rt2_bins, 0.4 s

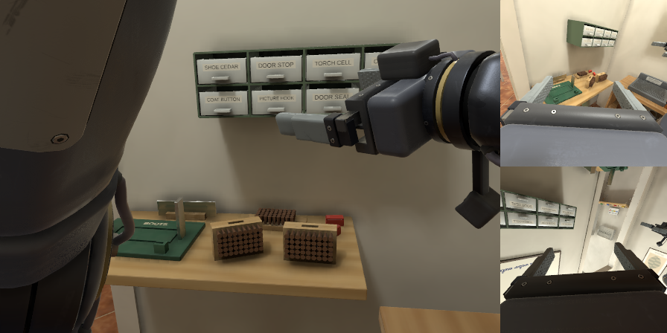R 263 -434 343, 83 55 -7, -55 79 -28, 110. L 377 106 286, 57 -82 -7, -82 -57 8, 110. Camera -137 -355 395, 96 2 -29, 1 -100 -4

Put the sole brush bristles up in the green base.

0 133 130 126 121 134 131 0 128 128 128 128 128 128 0
